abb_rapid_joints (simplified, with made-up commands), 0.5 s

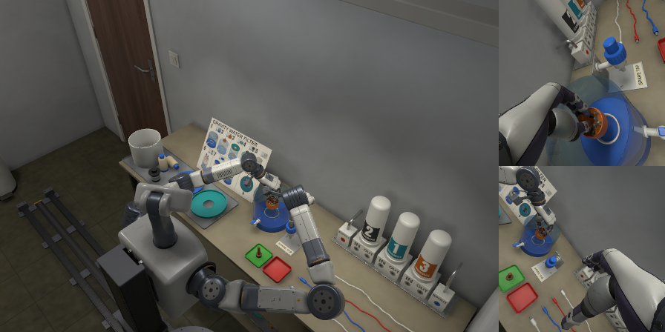R joints 116 59 -81 115 -85 83 -143, 481 -200 404, 0 0 -100, 92 39 0, 96, tips 15 -12 123, 21 106 124, 4 106 125, -13 107 122, -28 104 102. L joints 64 25 -52 75 72 -70 -23, 661 76 147, 5 -2 -100, -50 87 -4, 5, tips 15 -37 125, 24 -55 125, 7 -58 126, -10 -43 56, -22 -42 50. Torso joints 661. Base. Camera -320 -769 1519, 52 53 -67, 71 -71 -1
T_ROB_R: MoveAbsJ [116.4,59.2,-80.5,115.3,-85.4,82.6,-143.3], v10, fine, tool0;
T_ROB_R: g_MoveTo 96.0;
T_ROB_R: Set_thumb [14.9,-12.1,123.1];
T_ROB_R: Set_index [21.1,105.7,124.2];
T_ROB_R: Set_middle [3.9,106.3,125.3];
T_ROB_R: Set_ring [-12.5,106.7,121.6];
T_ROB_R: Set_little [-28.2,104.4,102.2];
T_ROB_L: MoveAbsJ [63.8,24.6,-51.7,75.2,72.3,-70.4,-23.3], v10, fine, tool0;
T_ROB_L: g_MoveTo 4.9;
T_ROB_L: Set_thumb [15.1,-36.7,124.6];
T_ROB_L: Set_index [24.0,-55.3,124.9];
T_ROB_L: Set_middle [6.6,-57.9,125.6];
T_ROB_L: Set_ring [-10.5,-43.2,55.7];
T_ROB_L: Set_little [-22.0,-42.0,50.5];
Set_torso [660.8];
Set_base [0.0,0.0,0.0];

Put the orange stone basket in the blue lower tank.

T_ROB_R: Set_thumb [14.9,-12.0,123.1];
T_ROB_L: MoveAbsJ [58.7,24.1,-52.5,73.0,70.5,-65.1,-26.7], v150, fine, tool0;
T_ROB_L: g_MoveTo 0.0;
T_ROB_L: Set_thumb [13.7,-49.2,120.5];
T_ROB_L: Set_index [22.3,-51.7,123.6];
T_ROB_L: Set_middle [5.9,-47.9,120.7];
T_ROB_L: Set_ring [-10.3,-42.6,55.9];
T_ROB_L: Set_little [-21.4,-41.5,50.8];
